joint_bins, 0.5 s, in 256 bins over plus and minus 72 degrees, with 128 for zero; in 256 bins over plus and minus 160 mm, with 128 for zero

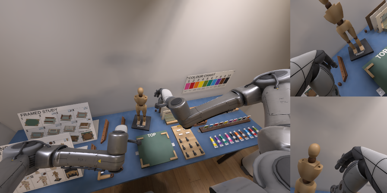R joints 65 69 -101 133 -10 -74 136, 595 -202 332, 47 24 -85, 87 -30 40, 42, tips 14 21 134, 26 79 135, 7 80 135, -11 44 71. L joints 48 33 -89 129 9 -100 98, 461 30 185, 2 7 -100, -100 7 -2, 71, tips 9 10 133, 17 -107 136, 6 -47 80, -11 -43 71. Torso joints 859. Base. Head -13 42. Camera 137 -20 804, 72 -17 -67, -23 -97 0

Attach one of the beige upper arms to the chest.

128 128 128 128 128 128 128 103 128 128 128 128 128 128 128 128 128 128 128 128 111 129 113 120 107 125 145 176 128 128 128 128 128 128 128 128 128 128 128 128 128 128 128 128 128 128
